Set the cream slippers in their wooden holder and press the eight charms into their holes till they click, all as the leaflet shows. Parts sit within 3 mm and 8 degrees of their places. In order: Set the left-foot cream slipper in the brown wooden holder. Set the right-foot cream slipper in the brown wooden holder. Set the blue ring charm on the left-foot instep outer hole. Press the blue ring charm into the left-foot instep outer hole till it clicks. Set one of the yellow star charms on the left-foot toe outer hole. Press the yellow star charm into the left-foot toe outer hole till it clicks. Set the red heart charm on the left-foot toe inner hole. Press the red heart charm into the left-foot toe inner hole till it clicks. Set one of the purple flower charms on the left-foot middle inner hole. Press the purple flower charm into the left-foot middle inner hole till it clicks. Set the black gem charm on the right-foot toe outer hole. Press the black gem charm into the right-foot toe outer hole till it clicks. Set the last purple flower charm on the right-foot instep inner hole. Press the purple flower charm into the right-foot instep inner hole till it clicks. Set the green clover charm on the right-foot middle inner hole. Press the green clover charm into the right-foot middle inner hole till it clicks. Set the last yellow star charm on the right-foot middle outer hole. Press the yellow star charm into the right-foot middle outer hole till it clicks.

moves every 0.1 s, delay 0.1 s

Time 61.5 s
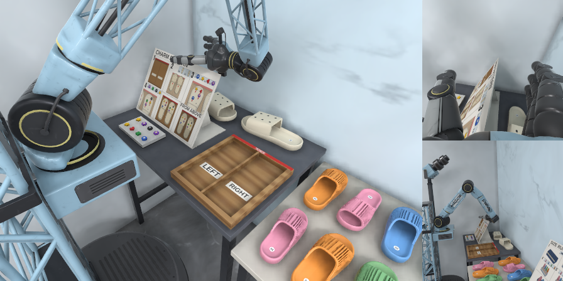C538 R486580490423507563563497577152t500408676i530590678m500590678r470590678e497483391

hold
R500498500
R500494500e500494500
R500489500e501489500
R500484500e501484500
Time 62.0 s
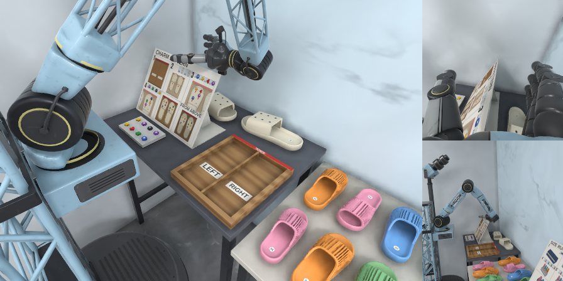C538 R486578490423507563563497577152t500408676i530590678m500590678r470590678e497480391

R500480500e499480500
R499475500e497477499
R499475500e497477499
R500478499e499479500
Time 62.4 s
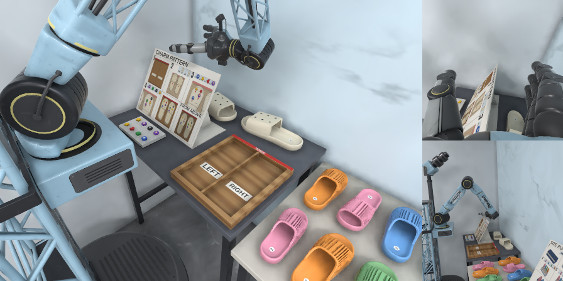C538 R485568490423507563563497577152t500408676i530590678m500590678r470590678e496470391

R501480500e501480500
R500480500e501480500
R500480500e500480500
R500481500e500480500
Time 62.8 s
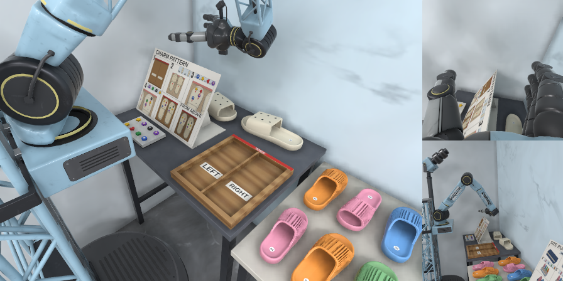C538 R485559490423507563563497577152t500408676i530590678m500590678r470590678e496461391

R500480500e500480500
R500480500e501480500
R500478500e500479500
R500478500e499479500
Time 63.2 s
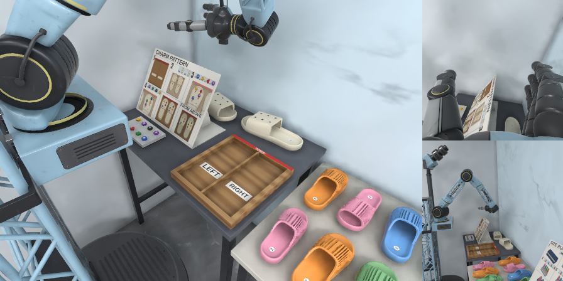C538 R486550490423507563563497577152t500408676i530590678m500590678r470590678e496452391

R500481500e500480500
R500481500e500480500
R500481500e501480500
R499479500e500479500
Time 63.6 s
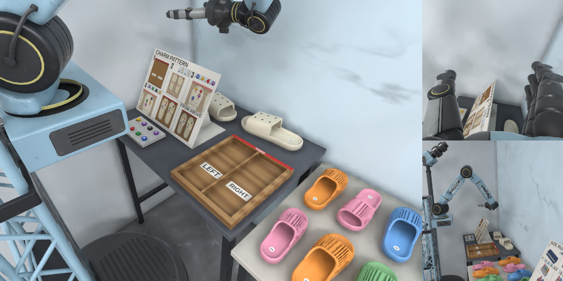C538 R486541490423507563563497577152t500408676i530590678m500590678r470590678e496444391

R500479500e500480500
R500480500e500480500
R500483499e502481500
R500487499e504484502
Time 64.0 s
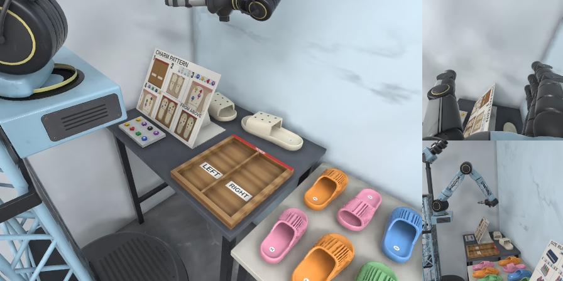C538 R485532490423507563563497577152t500408676i530590678m500590678r470590678e496435391

R500492500e503490501
hold
hold
hold
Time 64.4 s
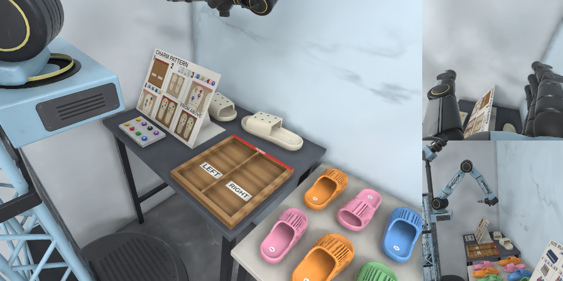C538 R485530490423507563563497577152t500408676i530590678m500590678r470590678e497433391

hold
hold
R506507505499501498500t500502500i500498500m500498500r500498500
R512516511498502496500t500506500i500494500m500494500r500494500
R519528518496502494500t500509500i500491500m500491500r500491500
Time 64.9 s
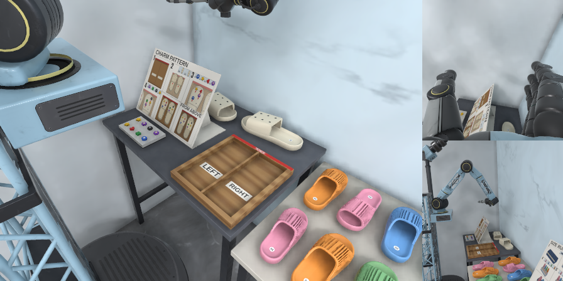C538 R488534492424510564564496577152t500410676i530587679m500587679r470587679e499434392

R525536523494503492500t500510500i500490500m500490500r500490500
R527542524493505490500t500510499i500491499m500491499r500491499
R527546523493505489500t500504501i500499500m500499500r500499500
R526550520493505488500t500495500i500501500m500501500r500501500
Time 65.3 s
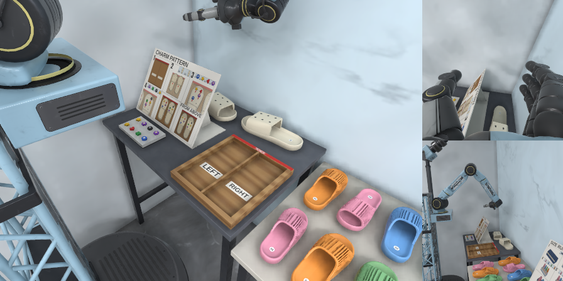C538 R499552502429525566567495574131t500421676i530576678m500576678r470576678e505443400

R525553518493505488500t500497500i500498500m500498500r500498500e507519522
R521555512493505489500t500503499e507519521
R517556507492505490500e508519518
R514558503493505491500t500505500e509521516
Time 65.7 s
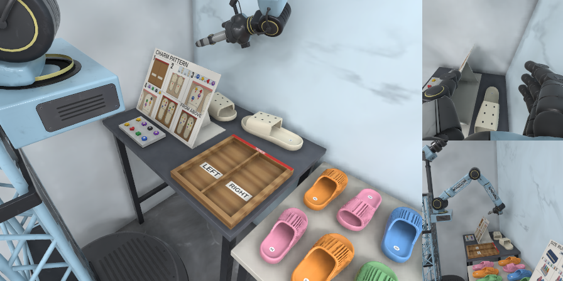C538 R509577508438542566570493571130t500421676i530574678m500574678r470574678e510453409

R511560500494505491500t500513502i500494501m500494501r500494501
R508561499494504492500t500501500i500501500m500501500r500501500
R507560498494503493500t500504500i500498500m500498500r500498500
R505559498495503494500t500496498i500503499m500503499r500503499
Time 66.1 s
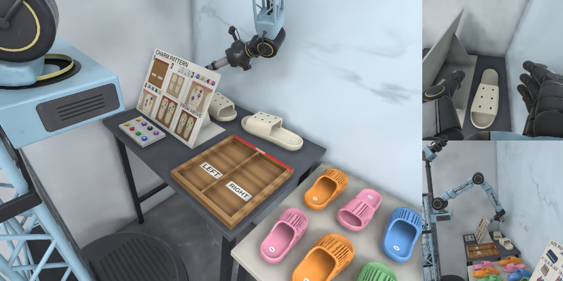C538 R513604507446554565573491568123t500426677i530573679m500573679r470573679e516466415

R503556498497503495500t500497499e512533512
R502546498498502497500
R501533499498501498500r500501500
R501517499
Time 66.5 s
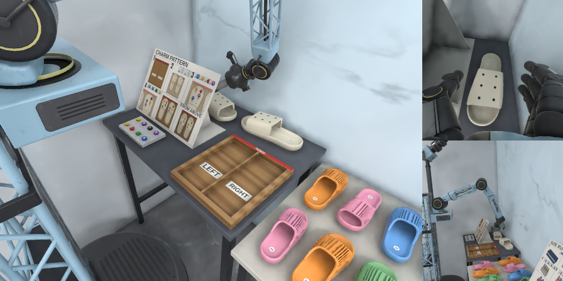C538 R514624507449558564574491567127t500424676i530574678m500574678r470574678e520480420

hold
hold
hold
R496508505t500502500i500498500m500498500r500498500
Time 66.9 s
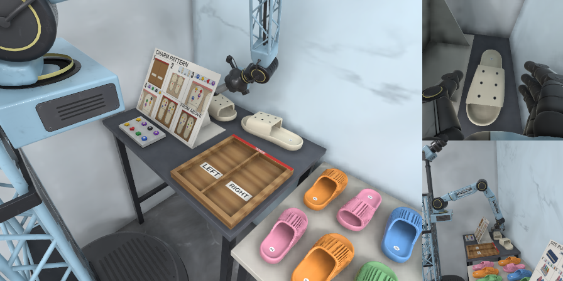C538 R514626507450559564574490567127t500424676i530574678m500574678r470575678e521481420

R491518509t500506500i500494500m500494500r500495500
R488527512t500509500i500491500m500491500r500491500
R488530512t500510500i500489500m500489500r500489500
R491527509500500499500t500508500i500489500m500489500r500489500
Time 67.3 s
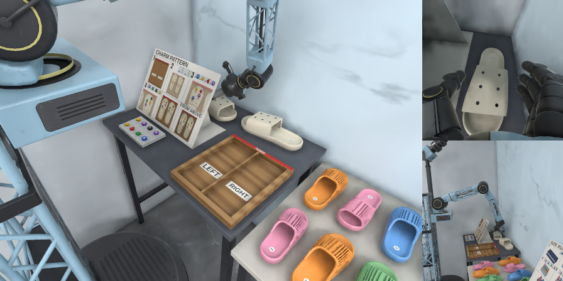C538 R510636511450559564574491567111t500431676i530566678m500566678r470567678e522490423

R494521506t500506500i500489500m500489500r500489500
R498511503t500505500i500494500m500494500r500489500
Rt500506500i500494500m500494500r500495500
Rt500508500i500495500m500499500r500499500
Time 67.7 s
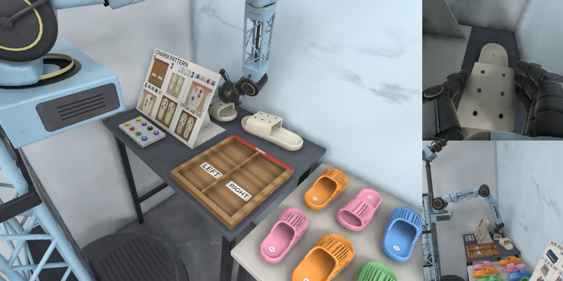C538 R508642513450559564574490567096t500437676i530556678m500556678r470555678e523495425

Rt500498500i500499500m500499500r500499500
R500500500t500502500i500499500m500497500r500496500
Rt500507500i500497500m500493500r500492500
Rt500512500i500494500m500492500r500491500
Ri500495500
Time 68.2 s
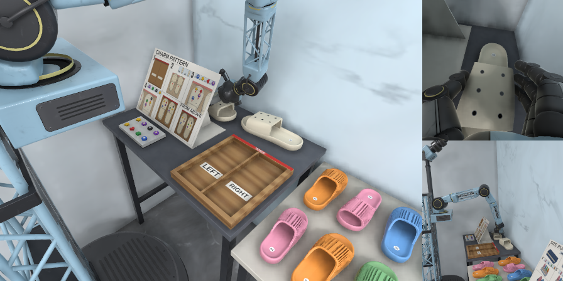C538 R508642513450559564574490567093t500438676i530552678m500555678r470555678e523495425

Rt500514500i500493500m500489500r500489500
Rt500514500r500488500
R501498500
R502490498i500498500e497491501
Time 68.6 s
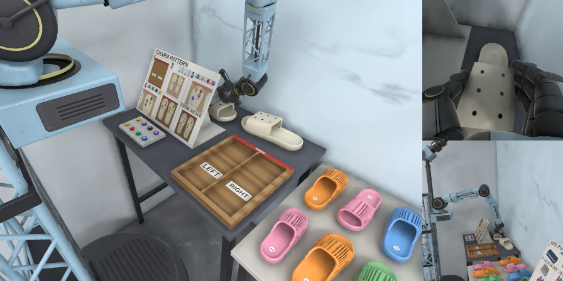C538 R508642513451559564574490567092t500439676i530545678m500555678r470554678e523495425

R504480495e495482499
R510471488500499500500
R517466480500497500500
R524467472500496500500
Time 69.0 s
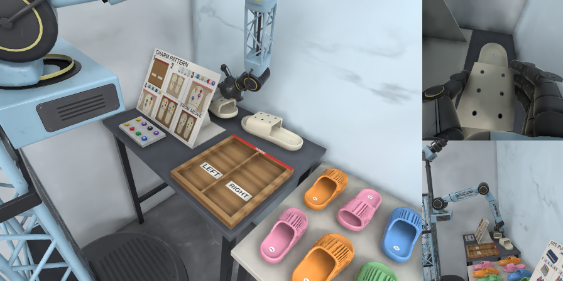C538 R512632509450559563573490567092t500439676i530544678m500555678r470554678e521485421

R528472466500496500500
R531478463500495501500
R532482461500493501500e503492487
R532485460500492501500e503496489
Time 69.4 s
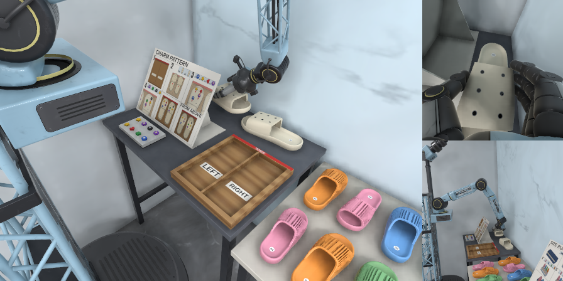C538 R524621494446559560569489572092t500439676i530544678m500555678r470554678e522477414

R531488459500491500500
R529492456500489500500
R527495455500487500500
R523498453499484500500
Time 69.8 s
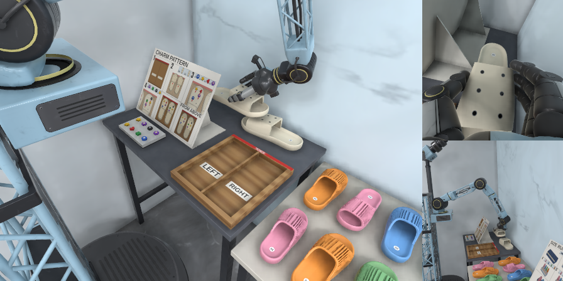C538 R536616475438559552558489581092t500439676i530544678m500555678r470554678e525478407

R518500452499482501500e508516497
R511504450500479501500
R503506451500477500500
R495508452499475500500
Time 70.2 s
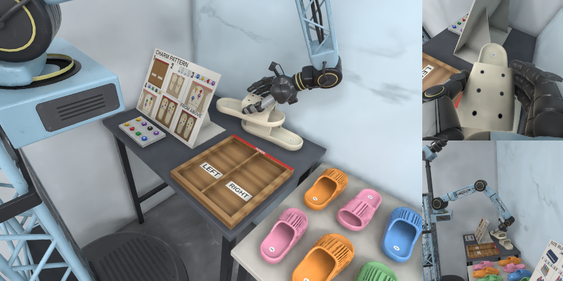C538 R542616453426559533533489594092t500439676i530544678m500555678r470554678e528484405

R487508455499473500500
R481508461499472500500
R478508465499473500500
R474507469499473500500e489496524
